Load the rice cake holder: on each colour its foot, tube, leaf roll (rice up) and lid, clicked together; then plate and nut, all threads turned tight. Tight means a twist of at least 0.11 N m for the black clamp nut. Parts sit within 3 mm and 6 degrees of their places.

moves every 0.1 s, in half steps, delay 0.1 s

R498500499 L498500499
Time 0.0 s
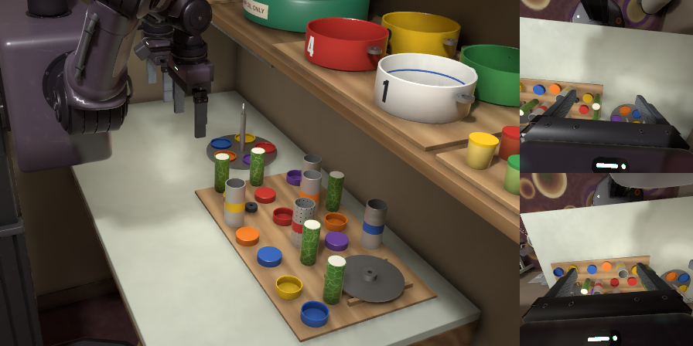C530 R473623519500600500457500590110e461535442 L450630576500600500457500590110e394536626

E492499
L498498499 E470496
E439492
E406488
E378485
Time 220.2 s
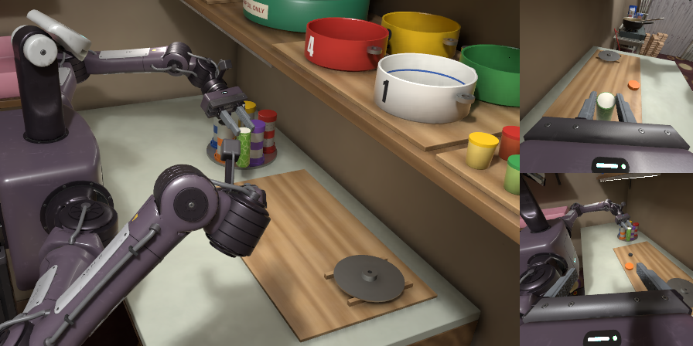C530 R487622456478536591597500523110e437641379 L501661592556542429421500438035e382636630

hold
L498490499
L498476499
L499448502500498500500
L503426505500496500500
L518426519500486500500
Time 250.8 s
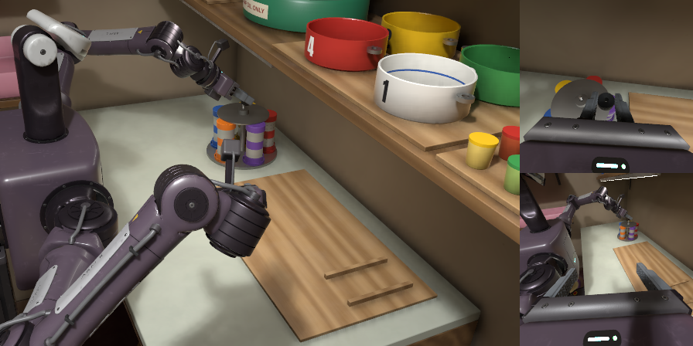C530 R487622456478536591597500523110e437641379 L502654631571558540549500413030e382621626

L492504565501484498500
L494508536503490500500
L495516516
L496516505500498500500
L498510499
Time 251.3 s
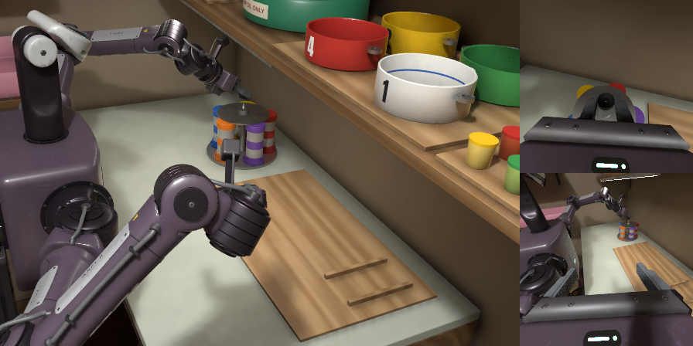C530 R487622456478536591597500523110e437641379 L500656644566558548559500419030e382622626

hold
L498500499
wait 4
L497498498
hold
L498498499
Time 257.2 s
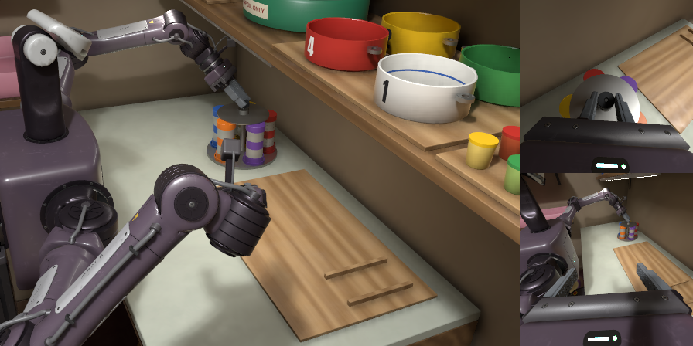C530 R487622456479536591597500523110e437641379 L500663642567571477468499405031e384624627

L497502498502562501510
L497500498501538498508
L498500499
hold
L497500500502494501500
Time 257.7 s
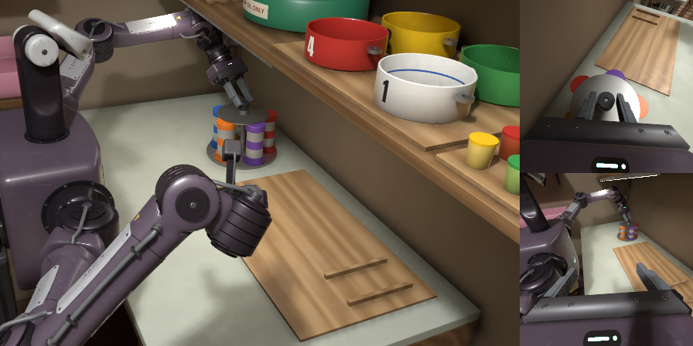C530 R488622456478536591597500523110e437641379 L500663642552570451431500427041e401616623

L500502500502468501500
L502500501502440501500
L498496506500424500500
L498494506501414498500
L501498506500408500500
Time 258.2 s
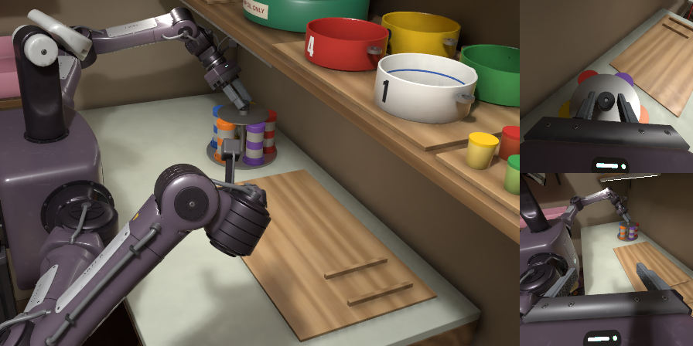C530 R487622456478536591597500523110e437641379 L500664642566571474464500407039e385625627

L502498504500408500500
L499498504500408500500
L496498505500406500500e554456489
L496500505500406500500
L496498505502406501500e616424462
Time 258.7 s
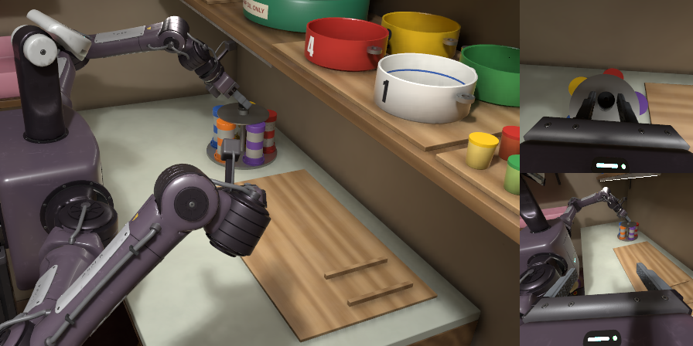C530 R487622456478536591597500523110e437641379 L500664643562571533548499412039e384624627

L496500502502410501500e631410437
L495498503502416501500e628412415
L492498504502428501489e614426404
L493496502500456500500e569456432
L494494501501484498500
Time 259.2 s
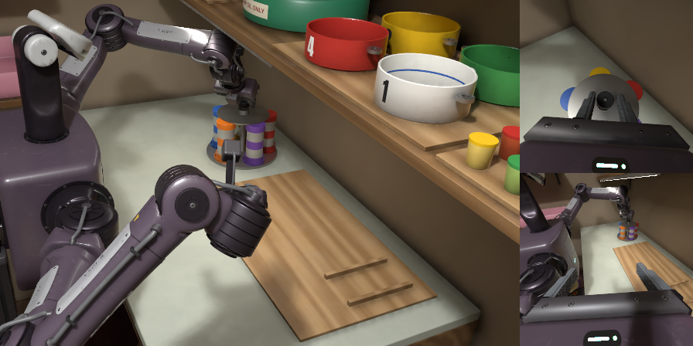C530 R488622456478536591597500523110e437641379 L500664644519571568596500472039e415603610

hold
hold
L499500502
hold
hold
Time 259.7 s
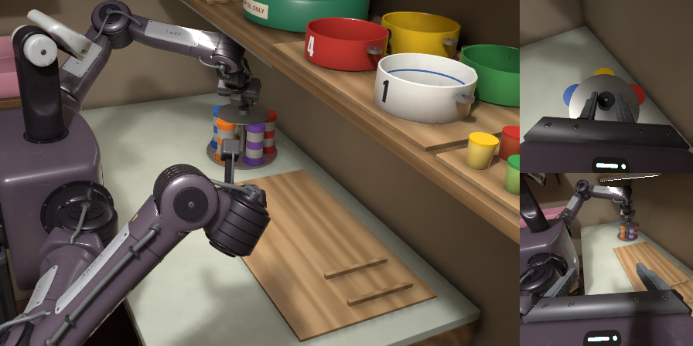C530 R487622456478536591597500523110e437641379 L499663644515570569598500479031e418601607

hold
L500500503499530502500
L502500501499558502500
L503500500498570499500
L501500498498570499500e395554563
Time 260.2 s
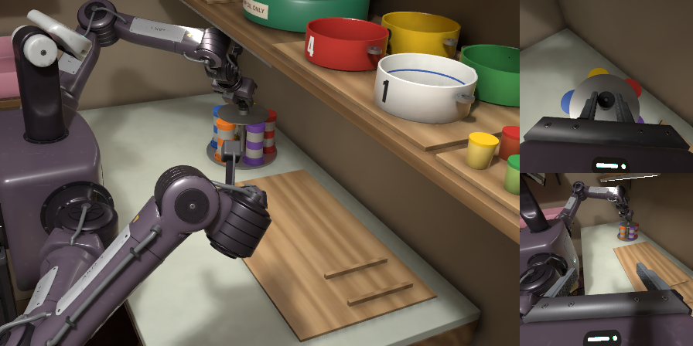C530 R487622455478536591597500523110e437641379 L499663644533571562588501453031e408602612

L502500497500570497500e402582563
L502500497500570497500e415592553
L502500497500568500500
L501500498500568500500
L501500496501568498500
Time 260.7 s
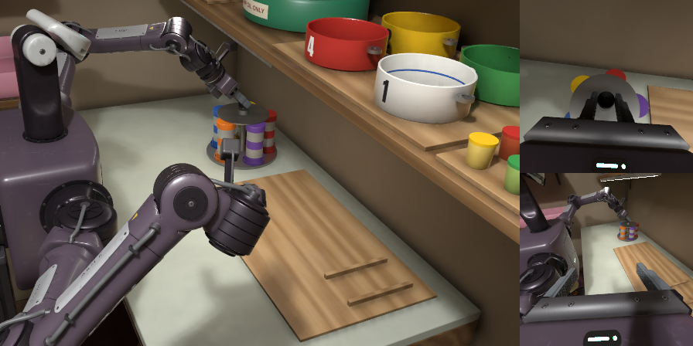C530 R487622456478536591597500523110e437641379 L500663643564571529541500409031e384620626

L501500496501568498500
L501500496500570500500
L501500496500570500500
L498500496500568500500
L498502496500568500500
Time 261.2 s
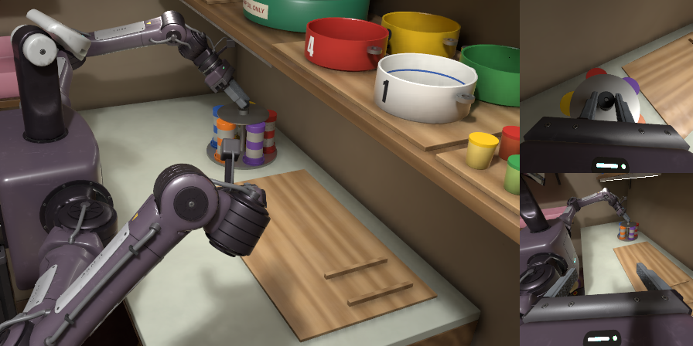C530 R487622456478536591597500523110e437641379 L500663642569571483477500403031e380625627

L498502496500568500500
L498502496500562500508
L500500497502538501500
hold
hold
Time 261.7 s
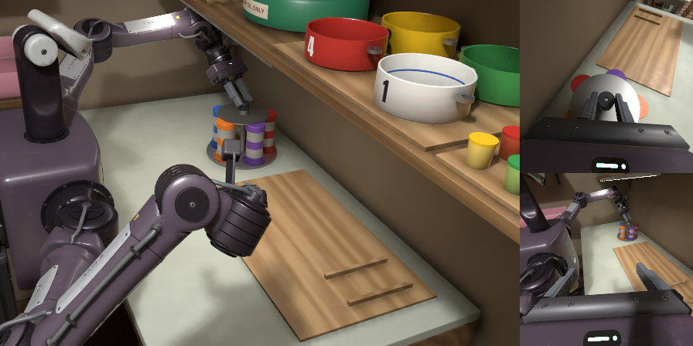C530 R488622456478536591597500523110e437641379 L500663642552571452433500426031e400617623

hold
hold
L498500499500494500500
L498502499500468500500
L499500502500438500500
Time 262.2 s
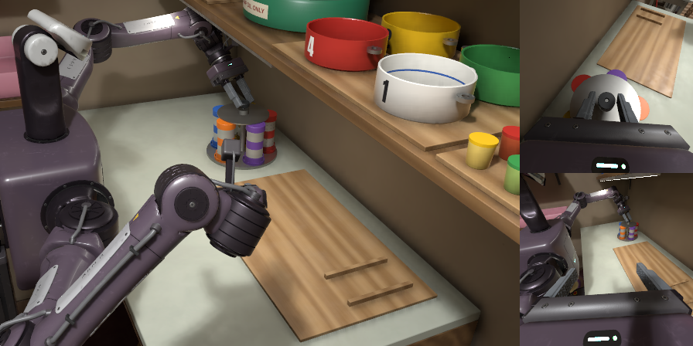C530 R488622456478536591597500523110e437641379 L500664642554571455436500423039e400617623

L496494505501420498500
L498494506501412498500
L501496506500410500500
L502498504500408500500
L499500504500406500500e525472494
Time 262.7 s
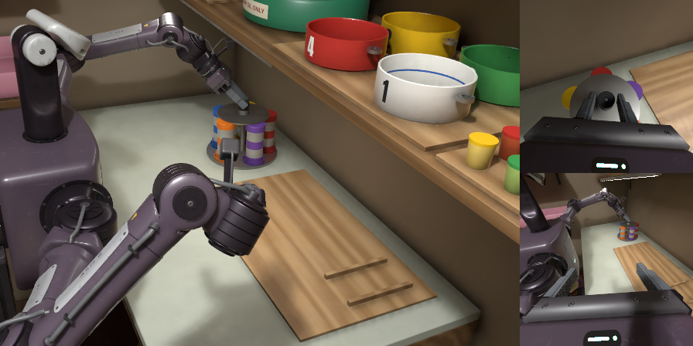C530 R487622456478536591597500523110e437641379 L500663643570571506509500400039e379628628

L496500505500406500500
L495498506500408500500
L498500503502408501500e620424457
L496500502502412501500e631414433
L493498502502416501500e627416412
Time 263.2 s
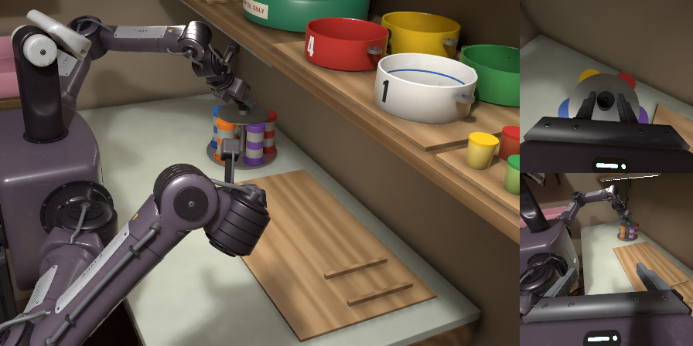C530 R487622456479536591597500523110e437641379 L500664644541571557582500442039e397615623

L492496504500428500489e611428404
L493494502501460498500e563458435
hold
L495500503500498500500
hold
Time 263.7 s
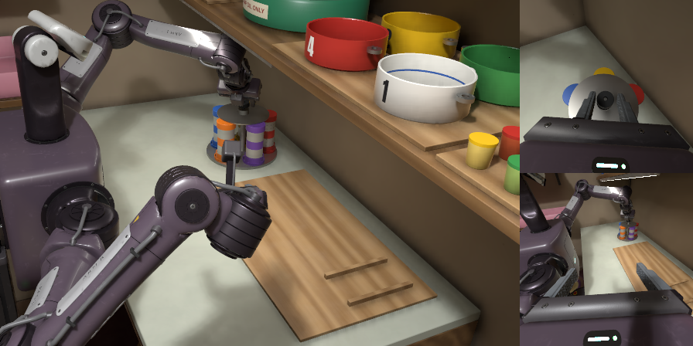C530 R487622455478536591597500523110e437641379 L499663644514570569598500480033e418600606

L499500502
hold
hold
L500500503500528500500
L502500501500554500500
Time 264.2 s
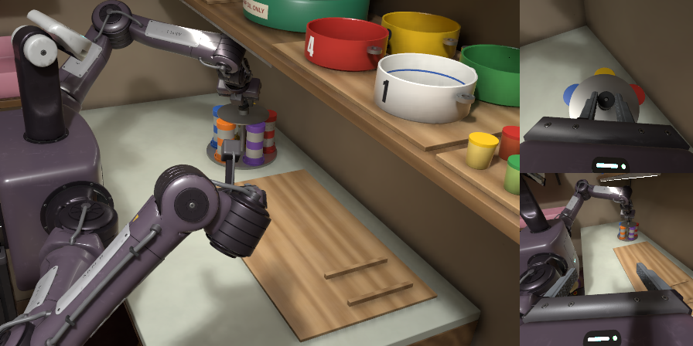C530 R488622455478536591597500523110e437641379 L499663644516570569597500478031e419601606

L502500501498564499500
L501502498498564499500e403550562
L502500497500564500500e409574564
L502500497500564500500e418582553
L502500497498564499500
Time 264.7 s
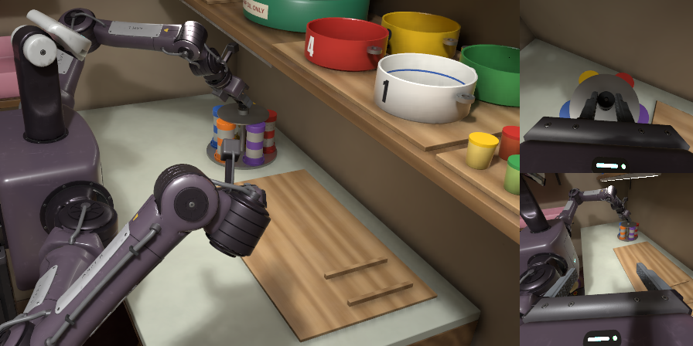C530 R487622456478536591597500523110e437641379 L500663644551571548568500427031e394610621

L501500498500564500500
L502500497500564500500
L502500497500564500500
L501500496501564498500
L501500496501564498500
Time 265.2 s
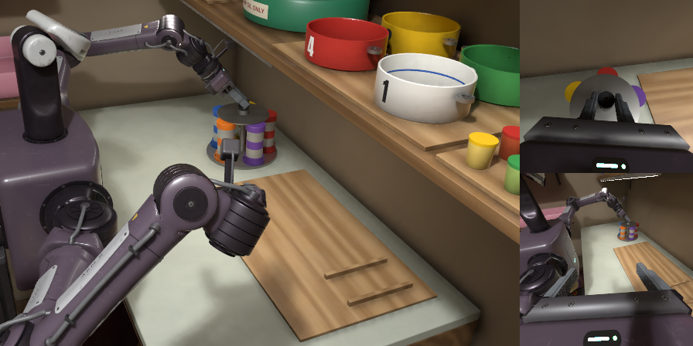C530 R487622456478536591597500523110e437641379 L500663643570571510514500401031e379624627

L501500496500564500500
L501500496500562500500
L500502497500562500500
L498502496500562500500
L498504496500562500500
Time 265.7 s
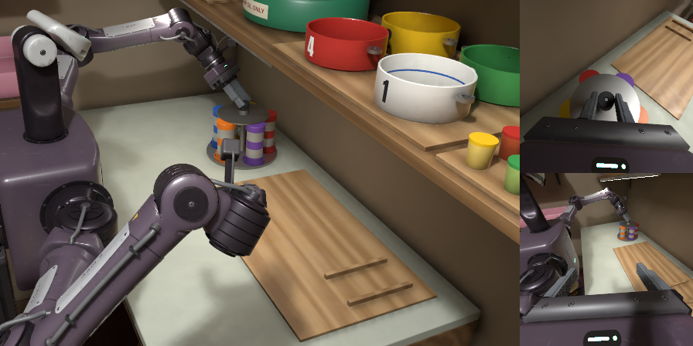C530 R487622456479536591597500523110e437641379 L500663642563571467454500411031e386622627

L498502496500558500510
L500502497502536501508
L500500497
hold
hold
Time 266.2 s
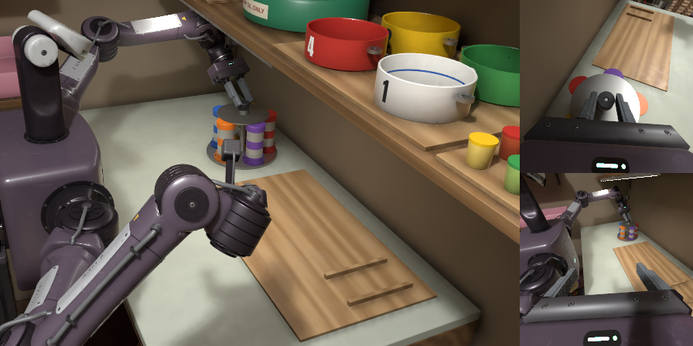C530 R487622456478536591597500523110e437641379 L500663642548571448427500432039e405615621

hold
L500500500500494500500
L500502500500470500500
L499502502500442500500
L496496505501424498500
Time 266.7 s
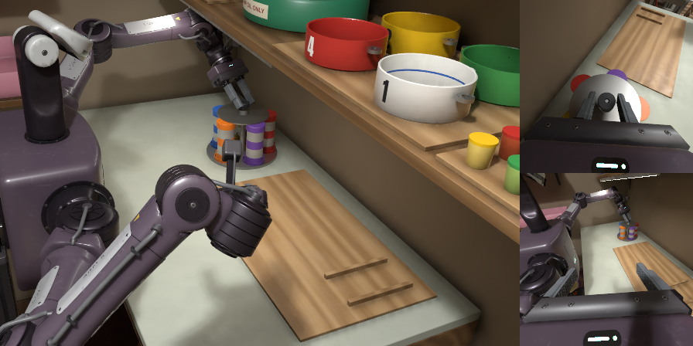C530 R488622456478536591597500523110e437641379 L501664642555571457439499421039e400617623

L498494506501414498500
L501494506501410498500
L502496504500408500500
L500500503500408500500
L499500504500408500500e539464492
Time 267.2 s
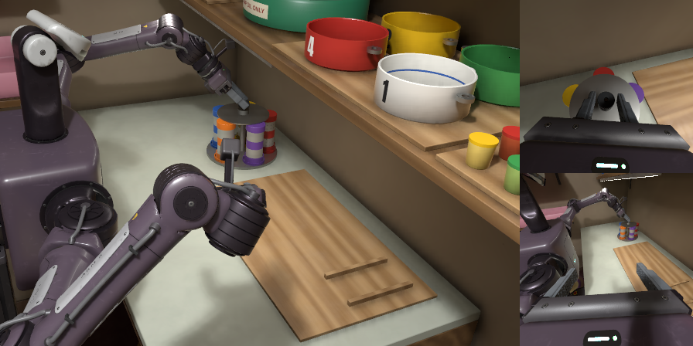C530 R487622456478536591597500523110e437641379 L500663643570571511517500401039e379628628

L496498505500410500500
L495498506502408501500
L496502502502408501500e628414447
L496502502500408500500e638400415
L492494504500428500489e611426417
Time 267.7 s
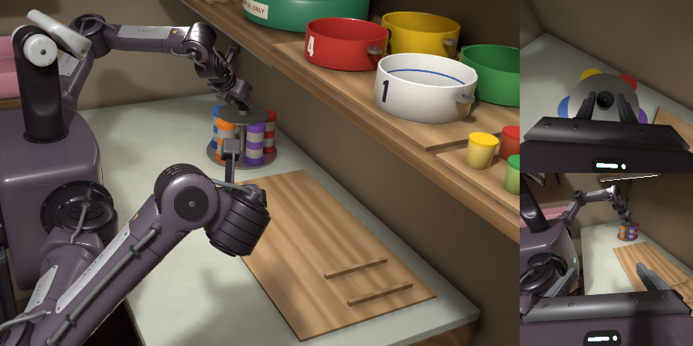C530 R488622456478536591597500523110e437641379 L500664644537571560585500448039e400613622

L493494502502464501500e557468453
hold
L493502505500498500500
hold
hold
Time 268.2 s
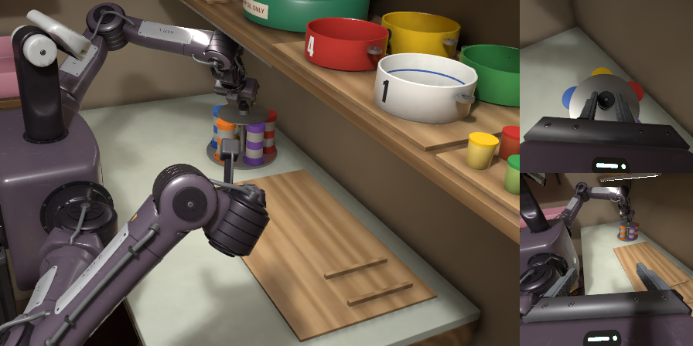C530 R487622456479536591597500523110e437641379 L499663644521571568595500470031e414604611

hold
hold
L500502503498528499500
L502502501498556499500
L502500501498566499500
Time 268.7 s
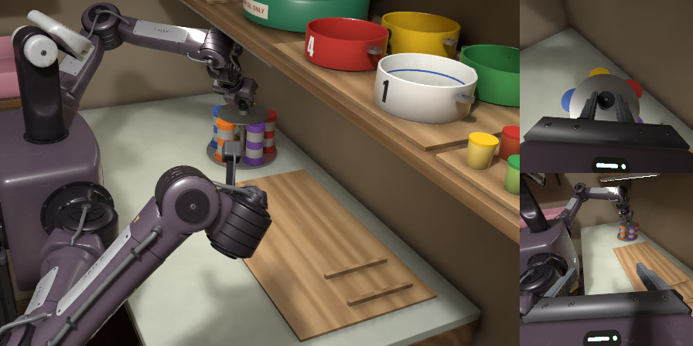C530 R488622455478536591597500523110e437641379 L499663644530571564591500457031e410604613

L503502500500568500500
L503502500500566500500e413564543
L501500498500566500500
L502500497500568500500
L502500497500568500500e455550515
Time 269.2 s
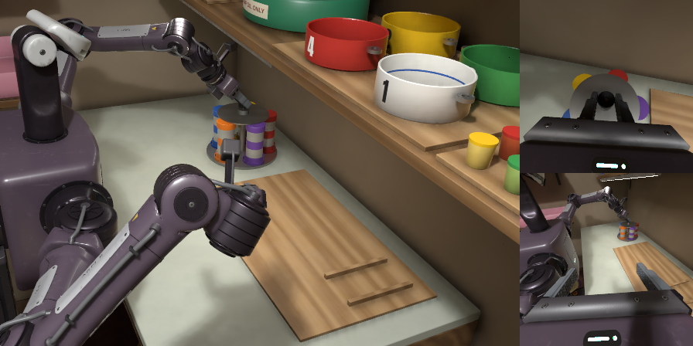C530 R487622456478536591597500523110e437641379 L500663643562571534548500412031e385618625

L502500497501566498500
L502500497501566498500
L501502496500566500500
L501502496500566500500
L501502496500566500500
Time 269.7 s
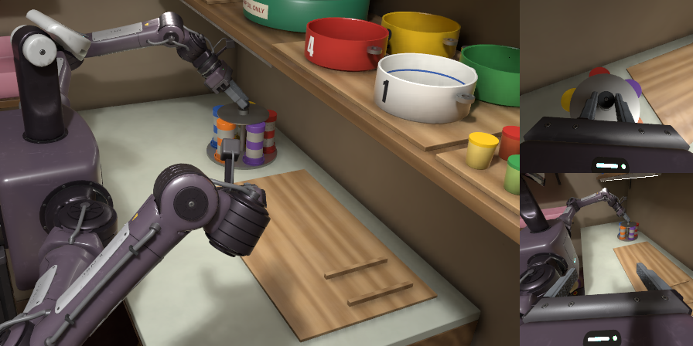C530 R487622456478536591597500523110e437641379 L500663643570571491487500401031e379626627

L500502497500566500500
L498504496500566500500
L498504496500560500508
L500502497500538500500
hold
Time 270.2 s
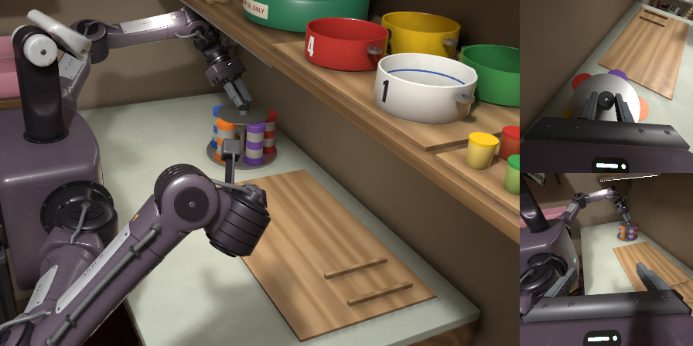C530 R488622456479536591597500523110e437641379 L500663642553571453434499425031e398618624

hold
L498500499
hold
L498498499501494498500
L500500500500468500500
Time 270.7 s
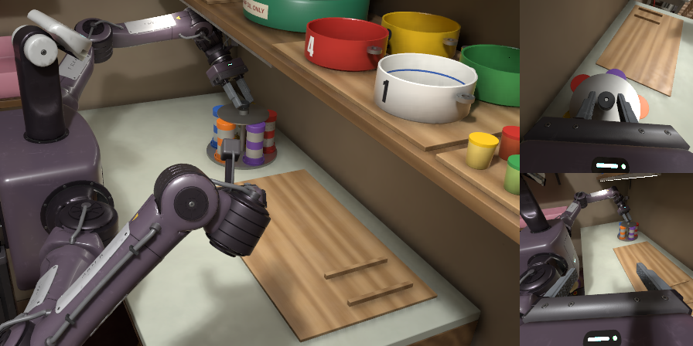C530 R487622456478536591597500523110e437641379 L500664642552571453433500426039e401617623

L499500502500440500500
L496496505500424500500
L499494504501410498500
L502498504500396500500
L501498506500390500500
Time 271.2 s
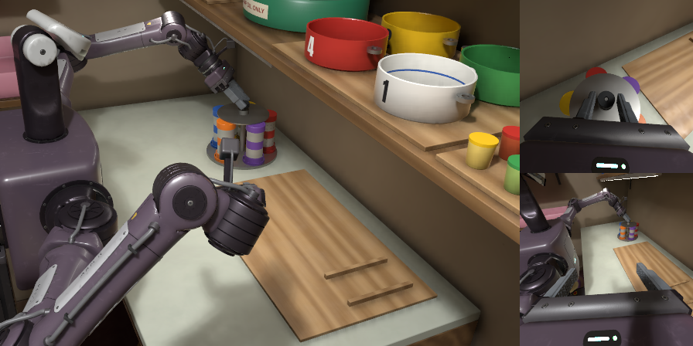C530 R487622456478536591597500523110e437641379 L500664643570571495493500400039e381627628

L498498506502390501500e545460492
L498498506502392501500
L496498505503396500500
L495502503502408501500e632432448
L496502502500418500500e626414421
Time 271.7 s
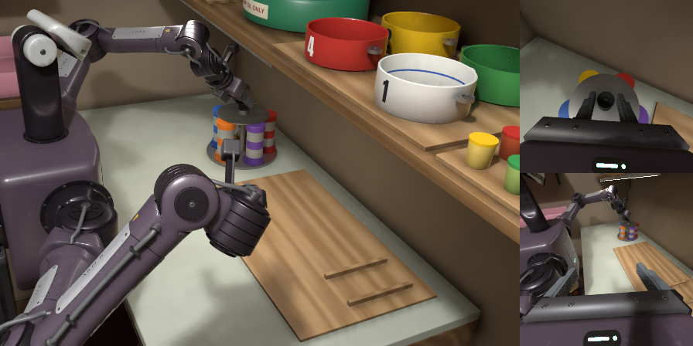C530 R488622456478536591597500523110e437641379 L500664644543571556580500439039e396618624

L493498502500428500489e609412403
L493492502503456500500e565446429
L493494502e524482473
hold
hold
